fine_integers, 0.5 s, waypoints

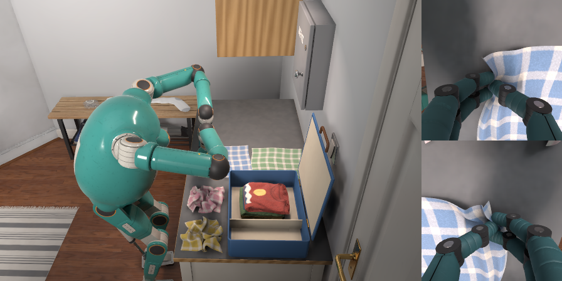R 359 -20 17, 0 1 -100, -100 5 0, 0, tips 0 -1 144, 12 8 147, -12 1 143. L 366 133 17, -1 1 -100, 100 -6 -1, 0, tips 0 6 145, 12 -5 147, -12 -5 147. Base. Camera 321 -1368 1187, 3 80 -59, 100 -7 -4
35889,-2001,1694,-21663,22674,188,0,0,-73,14422,1152,764,14680,-1151,138,14285,36552,13320,1733,-22761,-21489,-46,0,0,599,14541,1152,-511,14687,-1151,-532,14715,0,0,0

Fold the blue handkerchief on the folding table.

34685,-1357,2505,-21191,23089,176,0,0,2856,12172,1152,-1993,13136,-1151,-1524,13301,36105,14005,2468,-23186,-21036,-91,8,0,-1528,13281,1151,1265,13811,-1151,1221,13785,5,1,1
